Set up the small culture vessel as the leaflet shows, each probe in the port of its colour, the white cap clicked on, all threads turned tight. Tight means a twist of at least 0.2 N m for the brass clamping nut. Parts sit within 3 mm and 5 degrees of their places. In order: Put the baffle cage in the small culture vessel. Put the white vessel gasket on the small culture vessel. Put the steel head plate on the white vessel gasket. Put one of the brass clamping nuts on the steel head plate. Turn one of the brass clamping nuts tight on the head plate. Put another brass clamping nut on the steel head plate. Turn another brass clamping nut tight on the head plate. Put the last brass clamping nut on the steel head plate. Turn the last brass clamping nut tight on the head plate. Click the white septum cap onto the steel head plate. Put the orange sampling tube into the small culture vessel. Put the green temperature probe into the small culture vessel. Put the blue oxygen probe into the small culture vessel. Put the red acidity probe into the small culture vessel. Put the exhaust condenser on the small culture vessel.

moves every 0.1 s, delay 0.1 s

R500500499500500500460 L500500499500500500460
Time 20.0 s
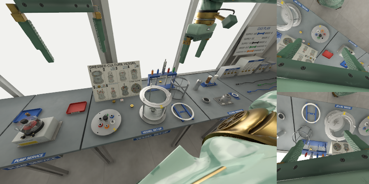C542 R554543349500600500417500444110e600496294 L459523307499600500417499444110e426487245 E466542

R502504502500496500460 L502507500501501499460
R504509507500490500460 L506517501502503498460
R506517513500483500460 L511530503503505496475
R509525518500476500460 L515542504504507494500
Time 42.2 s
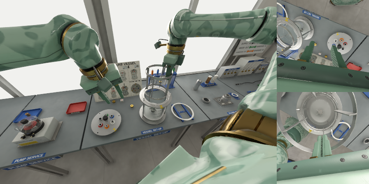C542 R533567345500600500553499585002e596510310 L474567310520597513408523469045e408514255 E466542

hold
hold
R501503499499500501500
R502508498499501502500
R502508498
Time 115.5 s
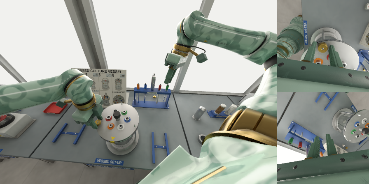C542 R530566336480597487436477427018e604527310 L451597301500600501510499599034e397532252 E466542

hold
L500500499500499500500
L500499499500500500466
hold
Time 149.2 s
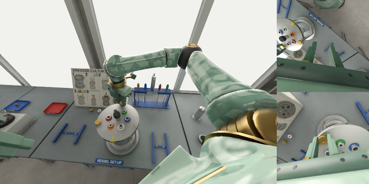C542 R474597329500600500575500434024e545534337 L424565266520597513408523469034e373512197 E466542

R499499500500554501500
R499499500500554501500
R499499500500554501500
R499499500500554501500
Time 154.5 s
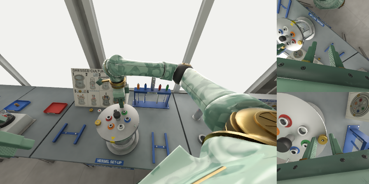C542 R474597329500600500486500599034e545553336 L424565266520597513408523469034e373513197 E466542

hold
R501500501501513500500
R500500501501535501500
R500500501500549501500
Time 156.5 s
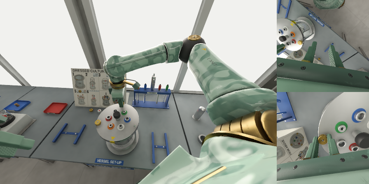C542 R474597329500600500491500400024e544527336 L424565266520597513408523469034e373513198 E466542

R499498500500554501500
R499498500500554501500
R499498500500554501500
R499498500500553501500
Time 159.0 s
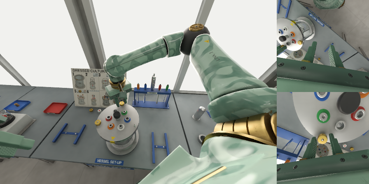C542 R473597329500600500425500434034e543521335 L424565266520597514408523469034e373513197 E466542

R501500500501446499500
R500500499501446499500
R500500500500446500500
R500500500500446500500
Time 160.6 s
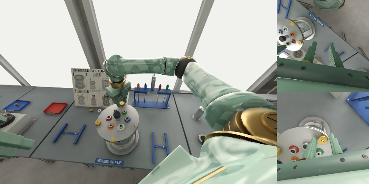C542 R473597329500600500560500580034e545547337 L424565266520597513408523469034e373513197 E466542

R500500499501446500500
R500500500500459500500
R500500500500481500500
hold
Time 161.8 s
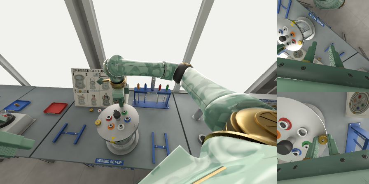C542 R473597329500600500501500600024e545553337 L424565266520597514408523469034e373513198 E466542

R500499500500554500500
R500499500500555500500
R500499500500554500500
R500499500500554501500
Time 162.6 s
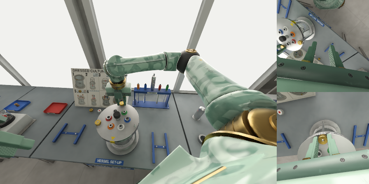C542 R474597329500600500600500491024e546540337 L424565266520597513408523469034e373513197 E466542

R500499500500554501500
R499499500500554501500
R499498500500554501500
R499498500500554501500
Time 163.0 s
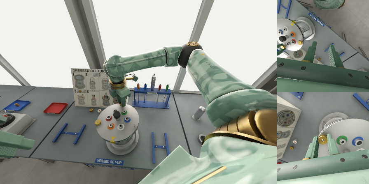C542 R474597329500600500560500420024e545533337 L424565266520597513408523469034e373513197 E466542

R499498500500554501500
R499498500500554501500
R499498500500554501500
R499498500500554501500
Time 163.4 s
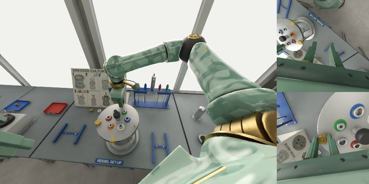C542 R474597329500600500481500402024e544527336 L424565266520597513408523469034e373513197 E466542

R500498500500554501500
R501499499500554500500
R501499499499554500500
R500499499499555501500
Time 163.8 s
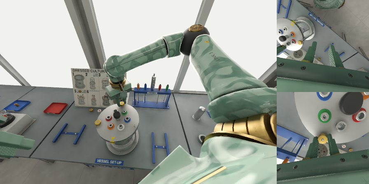C542 R474597329500600500415500448025e543520334 L424565266520597513408523469034e373513197 E466542

R499499499500554501500
R499499499500554501500
R499499499499555501500
R499499499499542501500
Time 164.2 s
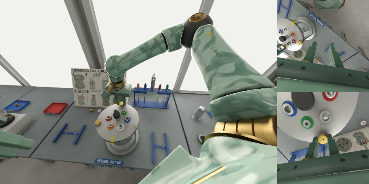C542 R474597329500600500408500538024e540512331 L424565266520597513408523469034e373513197 E466542

R499499500500520500500
hold
hold
R499499500500500501510
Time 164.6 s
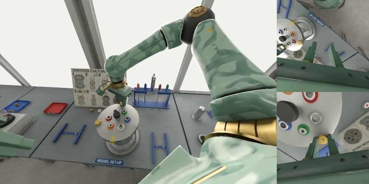C542 R474597329500600500416500554024e539510330 L424565266520597513408523469034e373513197 E466542

hold
R500499500501499500500
hold
R500499500500496500500
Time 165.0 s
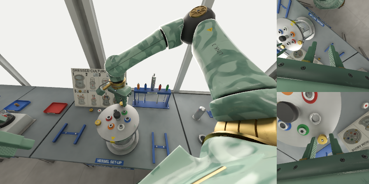C542 R474597329500600500416500554034e539510330 L424565266520597513408523469034e373513197 E466542

R500500500500477500500
R501500500500456500500
R501500499500448499500
R500500500501446499500
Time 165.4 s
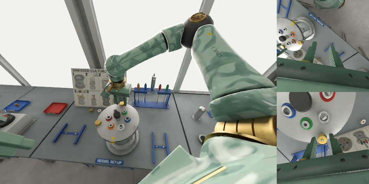C542 R474597329500600500401500511034e541513332 L424565266520597513408523469034e373513197 E466542

R500500500501446500500
R501500499500446500500
R501500500500446499500
R500499500500447499500
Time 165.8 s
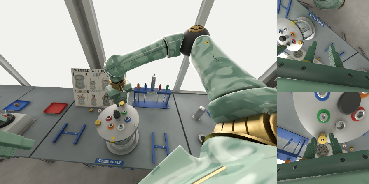C542 R474597329500600500425500434034e543521335 L424565266520597514408523469034e373513197 E466542

R500499500500447500500
R500500499500446500500
R501500499501446500500
R501500500501446500500
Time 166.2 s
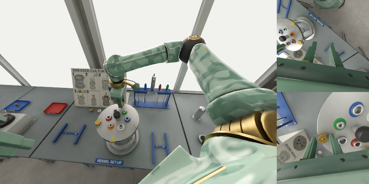C542 R474597329499600500509500400034e545530336 L424565266520597513408523469034e373513197 E466542

R500500500501446499500
R500500500501446499500
R500500499500446500500
R500500499500446500500
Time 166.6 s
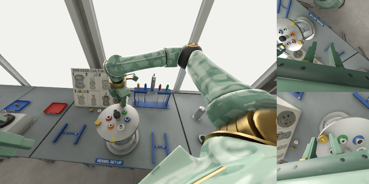C542 R474597329500600500573500432034e545534337 L424565266520597514408524469034e373513197 E466542

R501500500500446500500
R501500500501447499500
R500500500501446499500
R500499499500446500500
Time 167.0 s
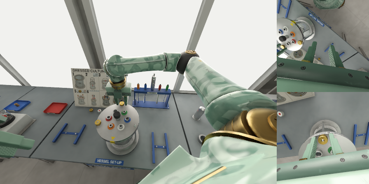C542 R474597329500600500600500508034e546541337 L424565266520597513408523469034e373513197 E466542

R500500499500446500500
R501500500500446500500
R500500500500446500500
R500500500501446500500
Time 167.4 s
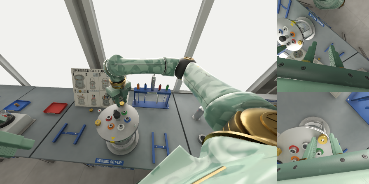C542 R474597329500600500561500580034e546547337 L424565266520597513408523469034e373513197 E466542

R500500499501446500500
R501500499500450499500
R501500499500470499500
R500499500500490500500
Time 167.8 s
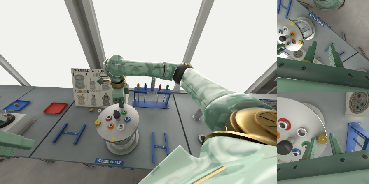C542 R474597329500600500487500599034e545554336 L424565266520597513408523469034e373513197 E466542

hold
R500500500500500500466
hold
hold
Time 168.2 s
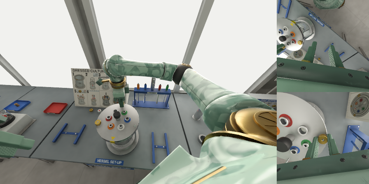C542 R473597329500600500485500599024e545554336 L424565266520597514408523469034e373513198 E466542

hold
R500500501501505500500
R500500500501524500500
R500500501500544501500
R500499500500553501500
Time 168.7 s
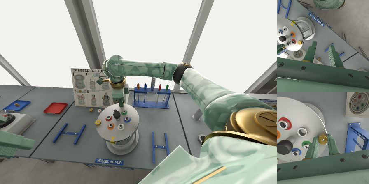C542 R474597329500600500501500600024e545552337 L424565266520597514408523469034e373513198 E466542

R501499500500555500500
R500499500500555500500
R500499500500554500500
R500499500500554501500
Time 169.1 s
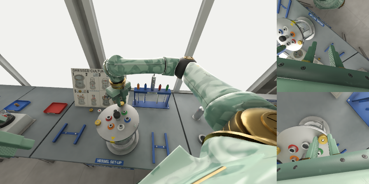C542 R474597329500600500574500567025e545546337 L424565266520597513408523469034e373513197 E466542

R500499500500555501500
R500499499500554500500
R500499499500554500500
R500499499500555501500
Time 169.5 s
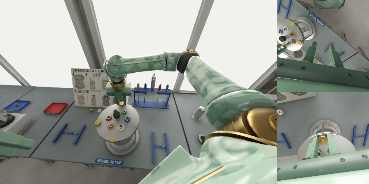C542 R474597329500600500598500481025e545538337 L424565266520597513408523469034e373513197 E466542

R499499500499555501500
R499499500499554501500
R499498500500554501500
R499498500500555500500
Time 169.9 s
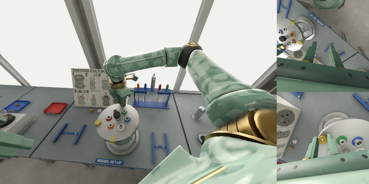C542 R474597329500600500560500420025e545533337 L424565266520597514408523469034e373513198 E466542

R500499500500555500500
R500499501501554501500
R500499500500554501500
R500499500500555501500
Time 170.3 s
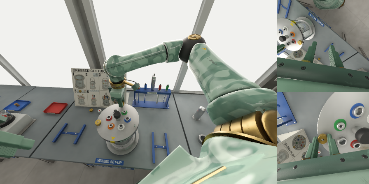C542 R474597329500600500471500404024e544525336 L424565266520597513408523469034e373513198 E466542

R500499500500554500500
R500499499500554500500
R500499499500554501500
R500499499499554501500
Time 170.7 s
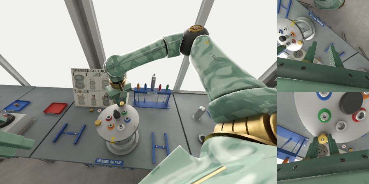C542 R474597329500600500415500448025e542520334 L424565266520597513408523469034e373513197 E466542

R500499499499554501500
R499499499500555501500e493480492
R499499498500551501500
R499498499500531501500
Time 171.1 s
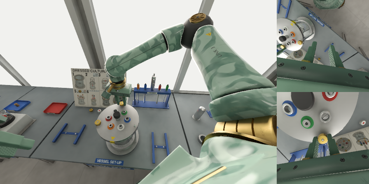C542 R474597329500600500404500528025e540512331 L424565266520597513408523469034e373513197 E466542

R499498500500511500500
hold
R499498501500500501500
hold
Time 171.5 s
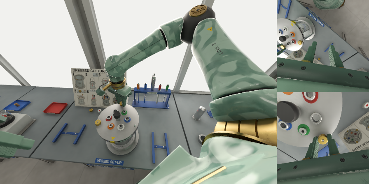C542 R474597328500600500416500554024e538509330 L424565266520597513408523469034e373512197 E466542

R499498501500500501510
hold
hold
R500500499
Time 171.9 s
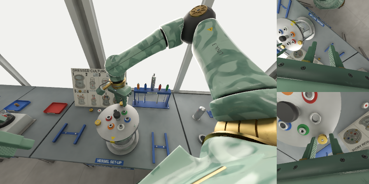C542 R474596329499600500416500554034e539509330 L424565266520597514408523469034e373513197 E466542

hold
hold
hold
R501489500
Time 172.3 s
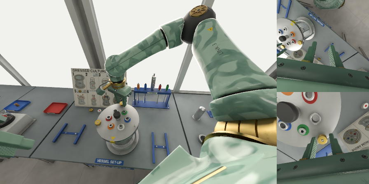C542 R473597329499600500416499554034e539509330 L424565266520597513408523469034e373513197 E466542

R501478500
R501473499
R500472499
R500469499
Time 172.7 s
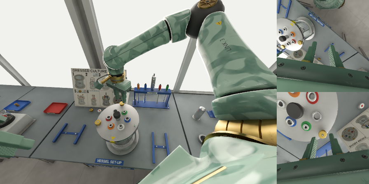C542 R474586329499600500416499554034e542504328 L424565266520597514408523469034e373513197 E466542

R500468499
R501472499
R501479500
R500489500
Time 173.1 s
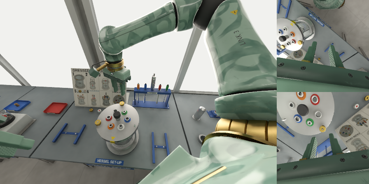C542 R474574329499600500416499554034e544499325 L424565266520597513408523469034e373513197 E466542

hold
hold
hold
hold
B502502493
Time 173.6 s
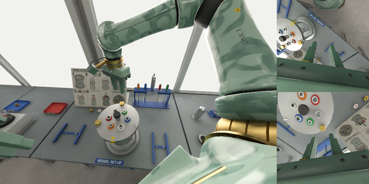C542 R474573329499600500416499554034e544498325 L424565266520597513408523469034e373513197 E466542

B504507482
B507511469
B511515458
B514519448
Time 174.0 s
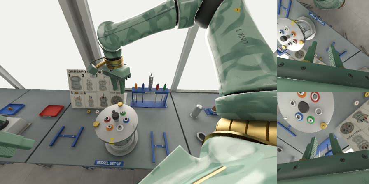C542 R474573329499600500416499554034e543498325 L424565266520597514408523469034e373513197 E466542

B515521439
B517523433
B518525428
B519526426
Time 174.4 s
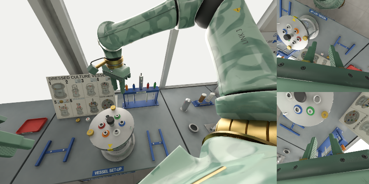C542 R474573329499600500416499554034e544498325 L424565266520597514408523469034e373513198 E466542

B519526426
B519525429
B517523433
B515521439
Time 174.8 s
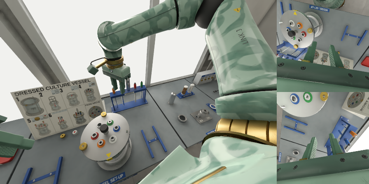C542 R474573329499600500416499554034e544498325 L424565266520597513408524469034e374513198 E466542

B513518448
B511515459
B508511470
B504506482
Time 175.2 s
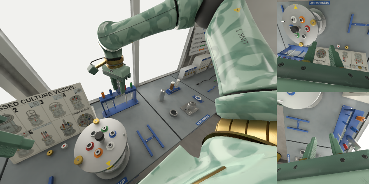C542 R474573329499600500416499554034e544498325 L424565266520597513408523469034e373512197 E466542

hold
hold
hold
hold
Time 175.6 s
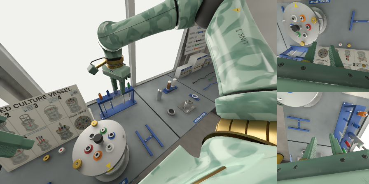C542 R474573329499600500416499554034e543498325 L424565266520597513408523469034e373513197 E466542

hold
hold
hold
E504502
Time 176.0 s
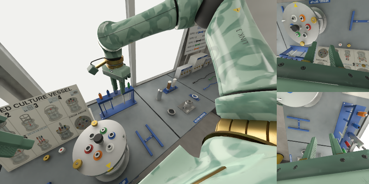C542 R474573329499600500416500554034e544498325 L424565266520597513408523469034e373513197 E466542

E523509
E553522
E587536
E613546
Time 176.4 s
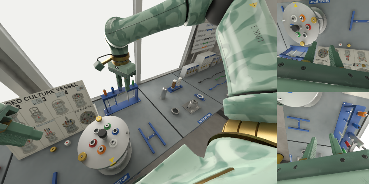C544 R483572331499600500421499561034e552497320 L428564273521597512405523478034e371512209 E471544

E626551
E622550
E602542
E569529
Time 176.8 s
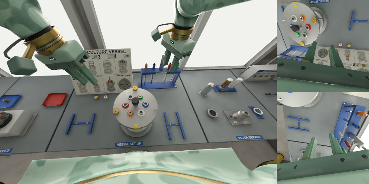C557 R536567326499600500461499592034e591493283 L460559303524597500407523527034e379507275 E501556

hold
hold
hold
hold
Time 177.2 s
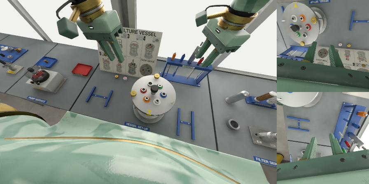C562 R558565316500600500484499599034e601491261 L478557311524597494416523548034e393505303 E514561

hold
hold
R500499498500499500500 L499501500500500500511
R502498492500493501500 L496509505500498501500
R505497485501486502500 L493519512500496502500
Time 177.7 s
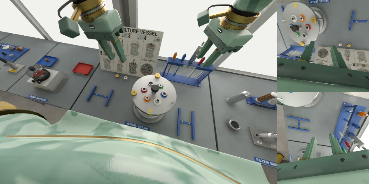C562 R558565315499600500482500598034e602491261 L478558312523597494416523548045e393505303 E515562

R507496477502479503500 L490530519500495503500
R509495470502473504500 L486538525500493505500
R510494466503469504500 L484542527500492505500
R511494465503468504500 L483544528500492505500
